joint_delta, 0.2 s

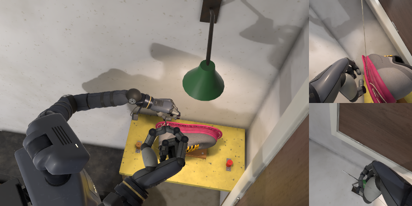R joints 128 48 -33 114 70 -93 144, 314 -178 901, 54 82 21, 83 -55 1, 0, tips 17 39 107, 19 51 109, 7 45 64, -10 43 57, -22 42 51. L joints 24 43 -28 106 67 -35 -14, 587 151 209, 39 -39 -83, -65 53 -55, 5, tips 17 -33 107, 18 -62 108, 7 -43 74, -10 -40 66, -21 -39 60. Torso joints 768. Base. Camera 119 -448 1487, 28 47 -83, 87 -50 1

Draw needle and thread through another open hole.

R529489514444464517494501t502512493i502488491m500500500r500500501l500500501 L500500500501498500502499t500501500i500500500m500499500r500500499l500500500 B500500500
